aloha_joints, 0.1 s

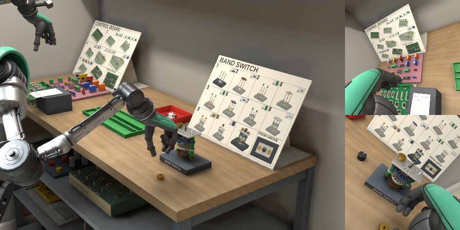R joints -43 28 91 113 71 -83 -9, 147 -659 934, 0 0 -100, 82 -57 0, 28, tips 14 25 124, 24 68 125, 6 68 125, -10 41 66, -21 40 59. L joints 121 13 -81 90 -105 95 -105, 506 -67 1127, 0 0 -100, -100 0 0, 96, tips 15 12 123, 21 -106 124, 4 -106 125, -13 -107 122, -28 -104 102. Torso joints 210. Base. Camera -1091 -1107 1525, 89 30 -34, 32 -95 1
[2.112, 0.223, -1.410, 1.568, -1.835, 1.666, -1.830, 1.00, 0.015, 0.012, 0.123, 0.021, -0.106, 0.124, 0.004, -0.106, 0.125, -0.013, -0.107, 0.122, -0.028, -0.104, 0.102, -0.745, 0.497, 1.589, 1.980, 1.240, -1.450, -0.158, 0.29, 0.014, 0.025, 0.124, 0.024, 0.068, 0.125, 0.006, 0.068, 0.125, -0.010, 0.041, 0.066, -0.021, 0.040, 0.059, 0.210, 0.000, 0.000, 0.000]

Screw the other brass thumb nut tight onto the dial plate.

[2.112, 0.223, -1.410, 1.568, -1.836, 1.666, -1.831, 1.00, 0.015, 0.012, 0.123, 0.021, -0.106, 0.124, 0.004, -0.106, 0.125, -0.013, -0.107, 0.122, -0.028, -0.104, 0.102, -0.729, 0.457, 1.535, 1.974, 1.216, -1.404, -0.199, 0.28, 0.014, 0.026, 0.124, 0.024, 0.068, 0.125, 0.006, 0.068, 0.125, -0.010, 0.041, 0.066, -0.021, 0.039, 0.060, 0.210, 0.000, 0.000, 0.000]
